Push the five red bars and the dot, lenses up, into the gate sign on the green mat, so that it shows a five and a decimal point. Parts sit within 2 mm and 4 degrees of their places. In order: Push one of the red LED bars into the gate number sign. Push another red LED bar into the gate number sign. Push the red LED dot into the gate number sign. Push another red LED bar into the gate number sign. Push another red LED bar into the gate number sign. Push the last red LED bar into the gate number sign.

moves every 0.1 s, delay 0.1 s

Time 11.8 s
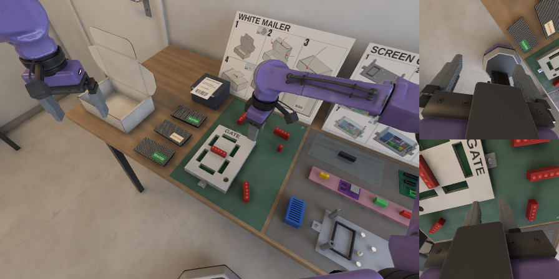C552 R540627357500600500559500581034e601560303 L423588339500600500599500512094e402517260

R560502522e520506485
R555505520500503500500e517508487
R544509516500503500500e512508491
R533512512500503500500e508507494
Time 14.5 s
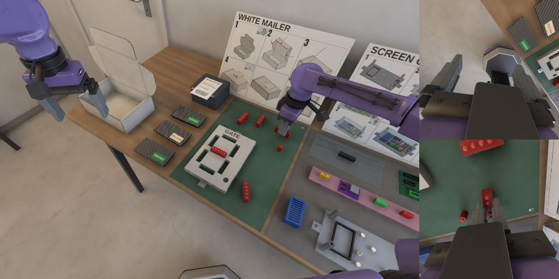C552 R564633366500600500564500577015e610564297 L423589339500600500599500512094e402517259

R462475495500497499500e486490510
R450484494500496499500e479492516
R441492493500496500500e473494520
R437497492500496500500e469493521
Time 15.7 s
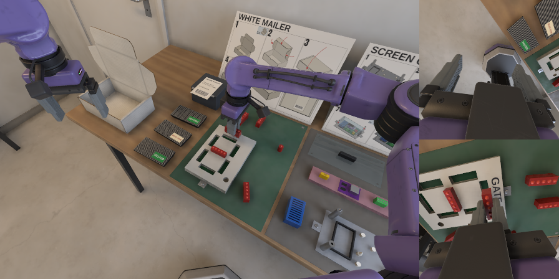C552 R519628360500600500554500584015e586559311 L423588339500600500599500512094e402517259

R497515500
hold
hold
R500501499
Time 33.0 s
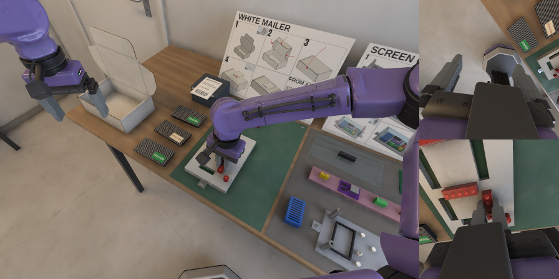C552 R511637332500600500585500447015e584546308 L423588339500600500599500512094e402517260

hold
hold
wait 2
R500493500
R501483500
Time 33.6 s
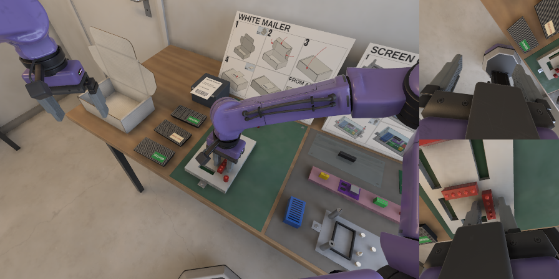C552 R511637332500600500585500447034e584546308 L423588339500600500599500512094e402517259

R503477505500501501500
R506476514500502501500
R511481528500502500500e507499497
R516488542500503500500e505507501
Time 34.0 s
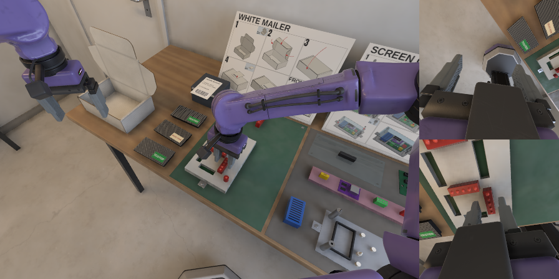C552 R512631333500600500584500446034e585544306 L423588339500600500599500512094e402517260

R520494552500503500500e501512505
R522498557500504500500e499513506
R523499558e496514507
R523500558500503500500e492515509
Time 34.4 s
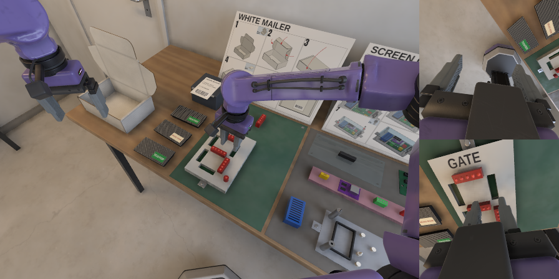C552 R518628348500600500582500443034e586546307 L423588339500600500599500512094e402517259

R523500559501503500500e489516510
R523500559501504500500e485517511
R523502557501504499500e481517511
R521503553e478518511
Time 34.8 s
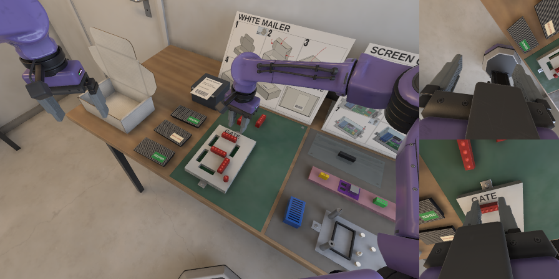C552 R526628369499600499580500440034e581553311 L423588339500600500599500512094e402517259

R518507545501503500500e479520511
R513512534501503500500
R509513522
R505509512
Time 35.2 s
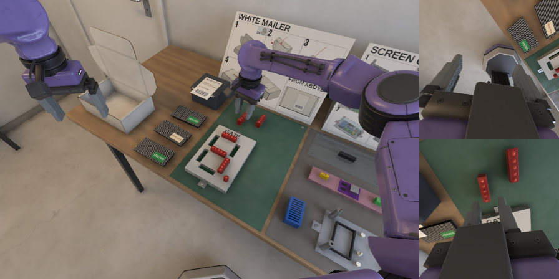C552 R531629382500600499578500437034e576557313 L423588339500600500599500512094e402517259

hold
hold
hold
hold
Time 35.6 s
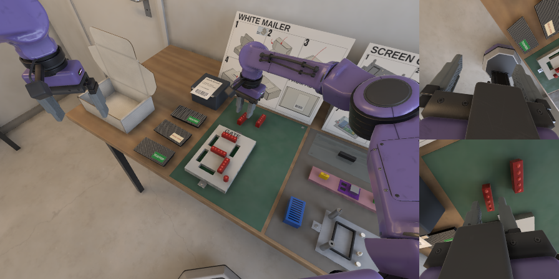C552 R532632385500600500577500437034e575560314 L423588339500600500599500512094e402517260

R499509500
R499517500
R499521499
R500518500
R500511500
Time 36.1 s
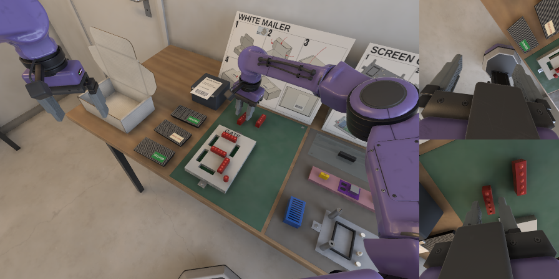C552 R532636385500600500577500437034e574562315 L423588339500600500599500512094e402517259

hold
hold
R500501500500500500466
hold
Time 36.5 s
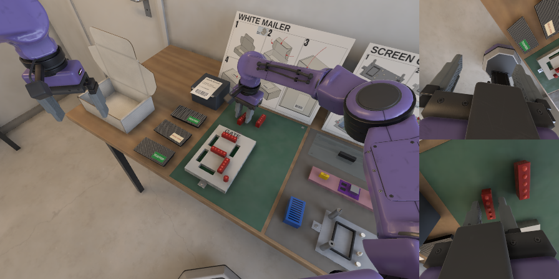C552 R532638385500600500577500437034e574562315 L423588339500600500599500512094e402517259

hold
hold
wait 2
R500488500
R499476498
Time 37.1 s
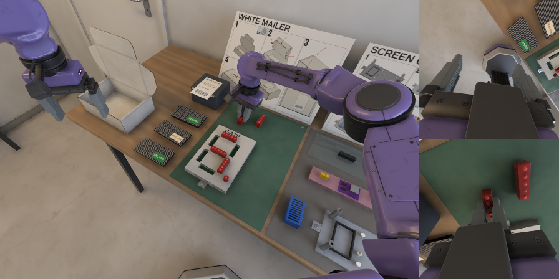C552 R532639385500600500577500437015e573563315 L423588339500600500599500512094e402517260

R493467492500499500500e506483496
R484466484500497500500e506481495
R472474473500496500500e504480495
R463484464500495500500e502481495
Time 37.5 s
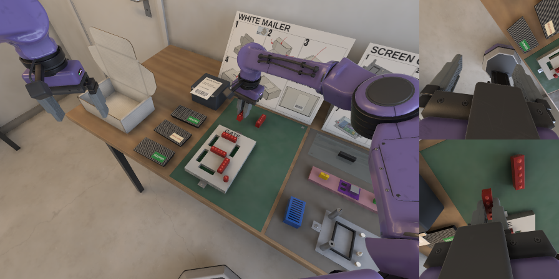C552 R530630383500600500578500437015e575558314 L423588339500600500599500512094e402517259

R457492457499495500500e498483496
R454497455499495500500e494486497
R456500456499495500500e491488498
R459502459499495500500e489491499
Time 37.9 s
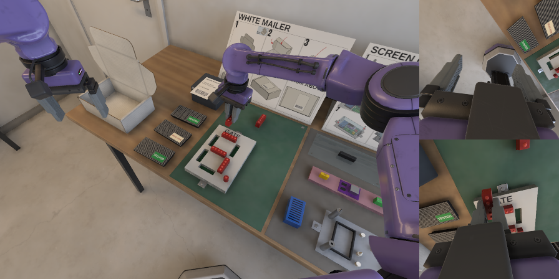C552 R516626369500600500582500442015e574551312 L423588339500600500599500512094e402517259

R468505467500496500500
R476508475500497500500
R486515486500498500500
R493519493
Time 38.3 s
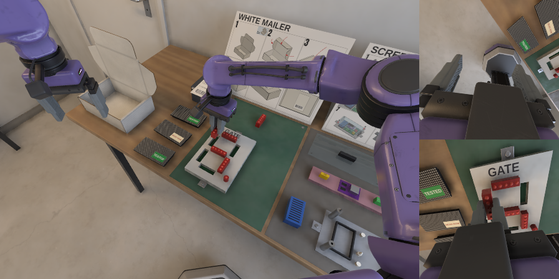C552 R506628359500600500584500446015e571550312 L423588339500600500599500512094e402517260

R497516498
hold
R500503500
hold
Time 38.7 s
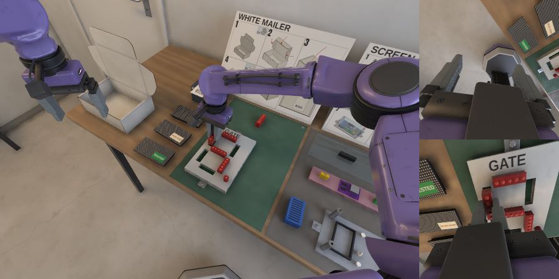C552 R504632358500600500584500446015e570551313 L423588339500600500599500512094e402517259

hold
hold
hold
R500502500
R500503500
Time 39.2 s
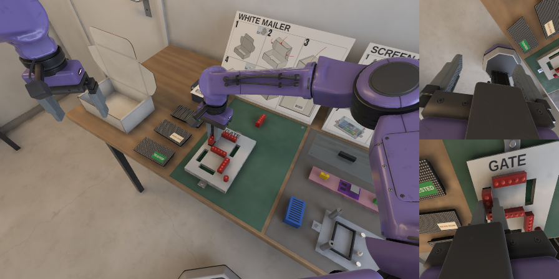C552 R504633358500600500584500446015e570551313 L423588339500600500599500512094e402517259

R500506500
R500507500
R500508500
R500507499
